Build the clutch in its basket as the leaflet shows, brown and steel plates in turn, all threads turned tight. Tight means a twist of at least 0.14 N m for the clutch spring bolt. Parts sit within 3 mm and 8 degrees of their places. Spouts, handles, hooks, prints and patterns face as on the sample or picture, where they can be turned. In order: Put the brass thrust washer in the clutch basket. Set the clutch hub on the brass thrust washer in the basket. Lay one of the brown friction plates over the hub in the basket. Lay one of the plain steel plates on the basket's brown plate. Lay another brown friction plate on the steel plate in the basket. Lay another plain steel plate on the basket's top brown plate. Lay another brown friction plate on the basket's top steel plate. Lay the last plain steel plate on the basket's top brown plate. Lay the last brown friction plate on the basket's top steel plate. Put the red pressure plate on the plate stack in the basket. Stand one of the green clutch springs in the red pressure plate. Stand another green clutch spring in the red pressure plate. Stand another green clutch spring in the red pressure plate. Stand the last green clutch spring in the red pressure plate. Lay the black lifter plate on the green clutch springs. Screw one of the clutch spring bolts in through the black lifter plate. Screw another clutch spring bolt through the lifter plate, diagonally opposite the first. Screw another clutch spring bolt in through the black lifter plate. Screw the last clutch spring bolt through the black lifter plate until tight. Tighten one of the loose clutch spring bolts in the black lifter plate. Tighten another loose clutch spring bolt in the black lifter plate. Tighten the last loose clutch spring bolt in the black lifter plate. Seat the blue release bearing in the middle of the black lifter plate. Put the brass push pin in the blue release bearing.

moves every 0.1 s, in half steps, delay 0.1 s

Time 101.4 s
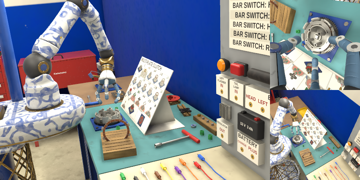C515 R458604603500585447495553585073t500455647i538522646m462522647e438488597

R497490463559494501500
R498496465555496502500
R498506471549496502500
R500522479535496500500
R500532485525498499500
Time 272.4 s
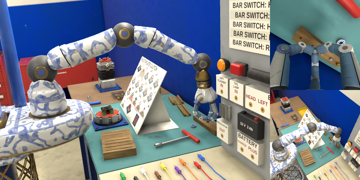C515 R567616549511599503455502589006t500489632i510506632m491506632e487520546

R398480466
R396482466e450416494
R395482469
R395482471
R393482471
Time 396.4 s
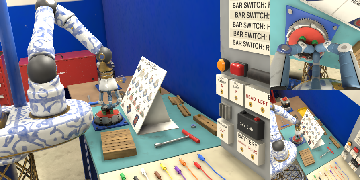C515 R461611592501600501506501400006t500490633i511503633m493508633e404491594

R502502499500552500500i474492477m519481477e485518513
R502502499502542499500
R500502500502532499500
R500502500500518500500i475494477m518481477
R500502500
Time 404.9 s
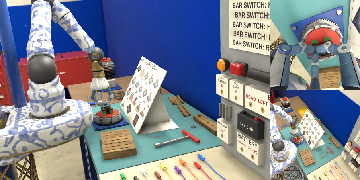C515 R450611598500600501586500449004t500490633i509505633m492505633e403483586

R502500499499516498500
R502500499500516500500
R502500499500516500500
R502500499500516500500
hold
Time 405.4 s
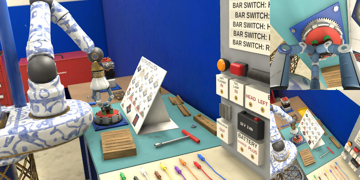C515 R450611598501600501579500438004t500490633i510505633m492505633e401484587

hold
Rt500518486i476488476m521486476
hold
R502500499500504500500
R502500499500512500500
R502500499500518500500
R502500499500514500500
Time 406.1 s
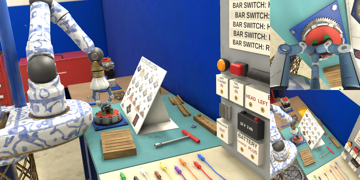C515 R450611598500600501575500434004t500490633i510505634m492506633e400485587

hold
hold
R502502499500518500500
R502500499500534500500
R502500501500548500500
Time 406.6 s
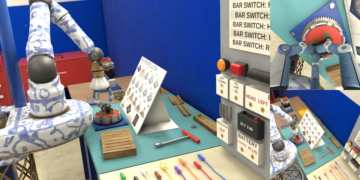C515 R450611598500600501568500427005t500490634i510505634m492506633e400485587

R502502499500558500500i474489476m521484476
R502502499500564500500e478520517
R502502499500564500500
R502502499500560500500i473492475m520482475
R502502499500554500500
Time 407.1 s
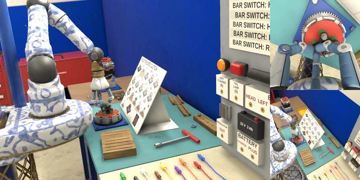C515 R450611598500600501526501403006t500490634i511503634m493508633e395489590

R502502499500542500500m519480475
R502502499499532498500
R502500499499518498500
Rt501518485i475492477m519480475
hold
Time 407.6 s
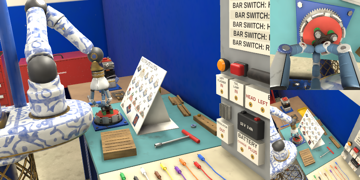C515 R450611598501600500492500400004t500490634i509503633m493508633e393491592

hold
R500502500500510500500
R500502500500518500500t501518485i474493477m518479475
R502502499500516500500
hold
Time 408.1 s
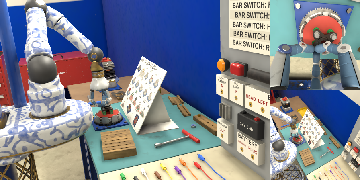C515 R450611598501600500485500401004t500490634i509503633m493508633e392491592

hold
Rt501514489i481492483m517485480
Rt500505497i492498495m506494495
Rt500499500i501500500m500501500
Rt500498500i501501500m499501500
Rt500497500i502501500m498501500
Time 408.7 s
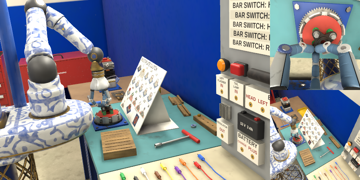C515 R450611598501600500483500401004t500489634i509504633m492507634e392491592

R500500500t500497500i503502500m498502500
Rt500495500i505503500m495503500
Rt500497500i504503500m496501500
Rt500498499i502502499m497500499
Rt500500499
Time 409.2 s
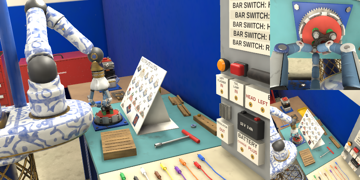C515 R450611598501600500483500401015t500484634i514507633m487509633e392492592

Rm499499499
R500496500500498500500
R500494500500492500500e498498499
R504492501500468500500e507492496
R509492502501442502500e518486490
R511494503499418502500e530480487
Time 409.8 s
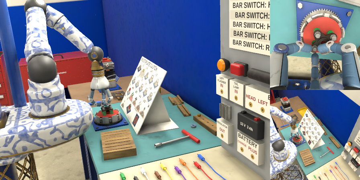C515 R451610598501600500498500400015t500484633i514507632m486508632e392491592

R513498502498402501500e538478487
R513500502500396500500e540478486
R513500502500394500500
R514500504498394501500
R514500504498392501500
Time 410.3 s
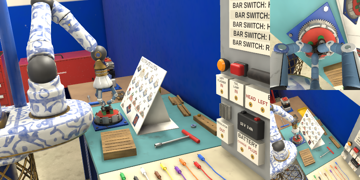C515 R454609599500600501577500436015t500484633i514507632m486508632e401485588

R513500502498392501500
R513498502500394500500e537486483
R514498504500396500500e535488485
R513502502500402500500e535490485
R511506503500424500500
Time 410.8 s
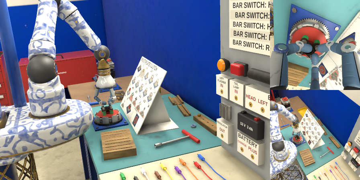C515 R458609600501600500597499525015t500484633i514507632m486508632e412481584

R506508500500450500500
R502508501500476500500
R500506500t500503500i498499501m502499501
Rt500505500i496498501m504498501
R499502498500500500500t500505500i496498500m504498500
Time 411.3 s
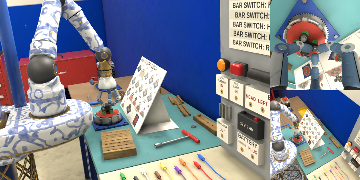C515 R459611600501600501584499554013t500486633i513507633m487508633e417481583

Rt500505500i495498500m505497500
R500500500t500505500i495498500m505497500
Rt500499500i499500500m505497500
Rt500503497i495497496m505497496
Ri494497495m505497495
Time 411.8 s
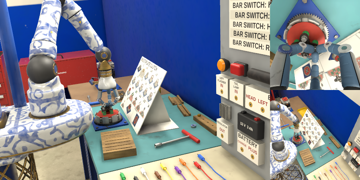C515 R459611600501600501584499554005t500489633i510506634m492505634e417481583

Rt500504497
Rt500504498m504498497
Ri495497496
Rm504498496
hold
Ri495496496
R500500500500512500500i494496496m505497497
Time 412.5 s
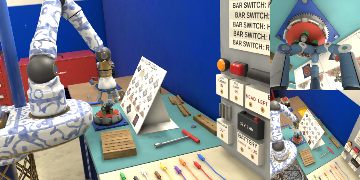C515 R459611600501600501584499554004t500490632i510506633m492505632e417481583

R500500500500530500500t500505497i494495495m506497496
R500502500500548500500i493495495m506496496
R500502500500562500500i492494494m507496495
R500502500500570500500t500506496m508495494
R500502500502574499500t500507496i491494493e477514520
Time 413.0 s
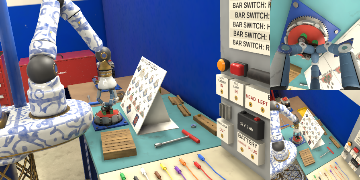C515 R459611600501600501596499526004t500490632i510505633m492505632e415482584

R500500500502564499500t500507495i490493492m509495493
R500500500500550500500t500508495m510494492
R502502499500536500500i489492491
R502500499500528500500t500509494i488492490m511493491
R502500499500524500500i487492490
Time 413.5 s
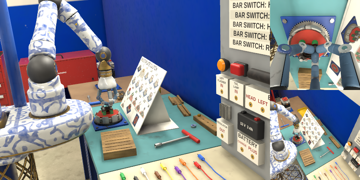C515 R459611600500600501597500476004t500490632i510505633m492505632e410485588

R500502500500522500500t500510493i487491489m512493490
R500502500500520500500i486491488m513492489
R502500499500520500500t500511492i485491487m513492488
R502500499500518500500i485490487m514491488
R502502499500516500500t500512491i484490486m515491487
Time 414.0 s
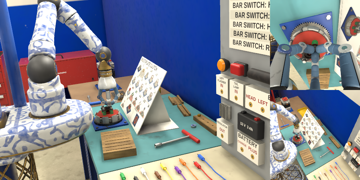C515 R459611600500600500590500457004t500490633i510505633m492505632e409486589

R502502499500516500500
R500500500500516500500t500513491i483489485m516490486
R500500500500514500500t500514490i482489484m516490485
R502502499500514500500
R502502501500514500500t500515489i481488482m517489483
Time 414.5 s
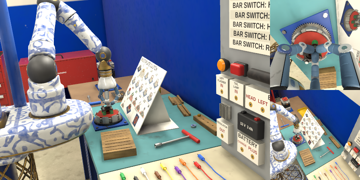C515 R459611600500600500584500445004t500490633i510505633m492505633e407486590

R502502499500516500500
R502502499501516498500t500515488i480488481m518488482e489508505
R502502499499516498500t500516487i479488480m519488481
R502502499500514500500i478487479m519488480
R502502501500514500500
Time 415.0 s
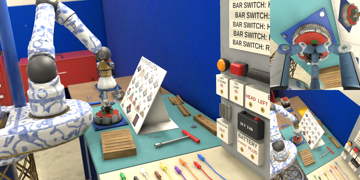C515 R459611600501600501576500435004t500490633i510505633m492505633e406488591

R502502501500516500500t500517486i477487477m520487479
R502502501500516500500
R502502499500514500500
hold
hold
